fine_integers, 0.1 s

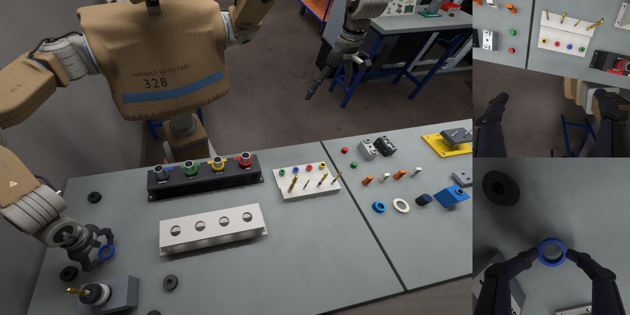R 448 -384 30, 0 0 -100, -83 56 0, 37, tips 0 -26 146, 0 28 146. L 368 420 334, 0 0 -100, 0 -100 0, 126, tips 0 75 146, 0 -74 147. Base. Camera 752 -92 738, -53 27 -81, 43 90 2
44819,-38370,3042,-14800,27684,-39,3746,0,-2566,14568,0,2839,14603,36778,42030,33370,31406,-3,-41,12610,0,7453,14603,0,-7407,14654,0,0,0

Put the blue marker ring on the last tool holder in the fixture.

43766,-36796,6315,-15324,27402,-17,2251,0,-792,13973,0,263,13711,36765,42031,33375,31398,-3,-27,12610,0,7453,14603,0,-7406,14654,-7,-4,-1
